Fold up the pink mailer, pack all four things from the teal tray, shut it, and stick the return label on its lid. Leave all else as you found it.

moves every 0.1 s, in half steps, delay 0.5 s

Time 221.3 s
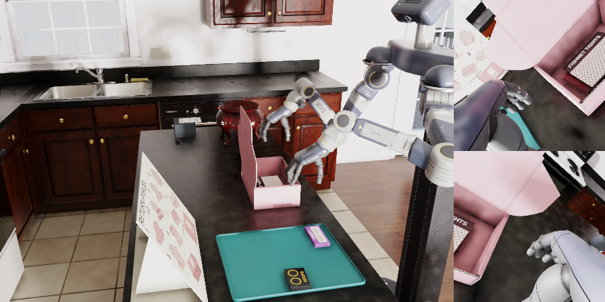C522 R550651664500600499400500502078t515498624i521589625m504594625r487593622l472597606e620658694 L564652565500600500600500490072t515497624i521409626m504410625r488409621l473411609e648615510

Rt500503500i500498500m500501500
Rt500501500i501500500
Rt500495500i500506501m500505500r500502500
Rt500488500i500515500m500510500r500508501l500504499
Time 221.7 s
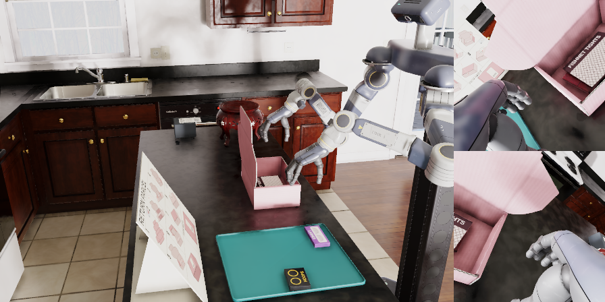C522 R550652665499600500400499503066t515505625i521585626m504588625r487586622l472588609e620658694 L564652565500600500600500490072t515497624i521409626m504410625r488409621l473411609e648615510

Rt501487500i500516499m500515500r500512500l500510497
Rt500487499i500514498m500514500r500514500l500511495
Rt500490499m500510500r500514499l501508496
Ri500504499l500506497
Rl499506497
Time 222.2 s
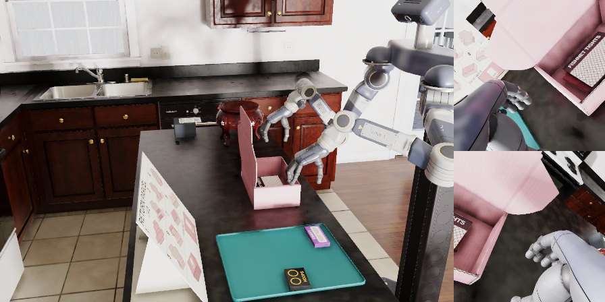C522 R550652664499600500400499503068t515505625i521588626m504589625r487587622l472588609e620658694 L564652565500600500600500490072t515497624i521409626m504410625r488409621l473411609e648615510

Rl499506497
Rl499505497 B500503501
B501511504
B502522509
